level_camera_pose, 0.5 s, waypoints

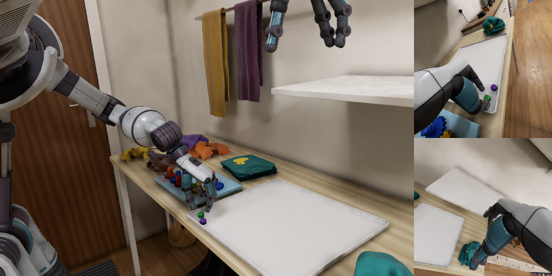R 183 -7 608, 0 100 0, 92 0 38, 119, tips 21 -14 152, 30 130 154, 6 130 155. L -61 474 909, -3 100 -7, -93 0 38, 15, tips 21 -33 153, 23 -83 155, 9 -54 93. Camera 518, -2 26 96, 100 8 0
R546498402500600500592500538119t500500500i500500500m500500500 L485619477497600493407500538015t500500500i500500500m500500500

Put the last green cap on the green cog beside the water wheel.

L485625478497600493407500538016m500500499
